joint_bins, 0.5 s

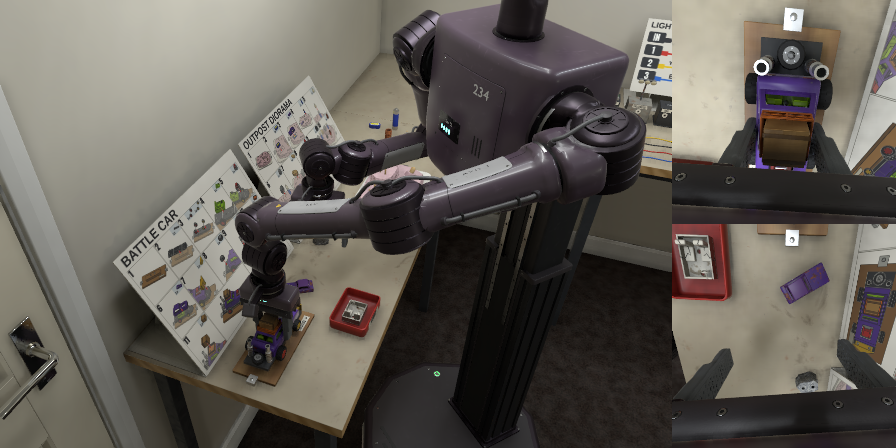R joints -26 12 -8 132 29 -105 117, 302 -235 122, 0 0 -100, 75 -66 0, 110. L joints 74 -15 -113 46 -66 2 16, 477 -89 47, -1 1 -100, 67 -74 -1, 53. Torso joints 855. Base. Camera 707 667 946, -35 -70 -62, -89 45 0

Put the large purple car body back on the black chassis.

127 128 128 128 128 129 128 255 132 130 126 136 129 130 134 100 129 128 128 128
